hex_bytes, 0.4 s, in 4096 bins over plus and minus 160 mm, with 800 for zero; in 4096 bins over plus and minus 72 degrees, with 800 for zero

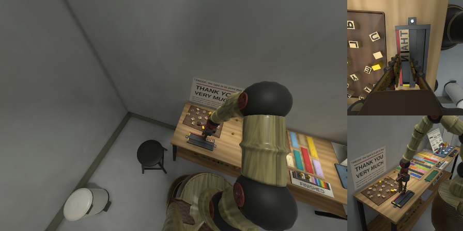R 252 887 373, 0 100 2, -33 2 -94, 25. Base. Camera 956, 0 84 54, 100 0 0

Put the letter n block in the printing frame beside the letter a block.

7FD80690480380F7FFE0B800800800
